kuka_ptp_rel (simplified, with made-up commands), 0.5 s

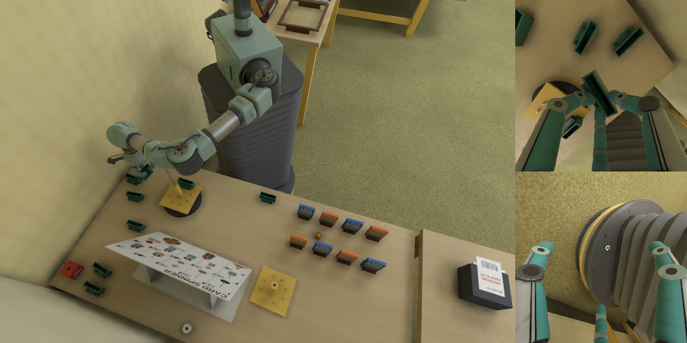R joints -20 36 -57 45 -55 32 37, -78 -314 407, -12 48 -87, 42 82 39, 142, tips 0 -82 147, 71 41 147, -71 41 147. L joints 83 25 -92 84 -126 99 -34, 554 114 872, 1 -3 -100, 45 -89 3, 20, tips 0 21 146, 13 -10 145, -14 -10 145. Torso joints 364. Base. Camera 388 877 1820, -23 -48 -85, -90 44 -1

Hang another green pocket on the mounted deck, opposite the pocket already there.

L: PTP_REL {A1 -2.65, A2 7.95, A3 2.97, A4 1.74, A5 -3.69, A6 5.92, A7 32.10}
L: GRIP(5.9)
L: SET_index({index_x 0.9, index_y 1.0, index_z -0.3})
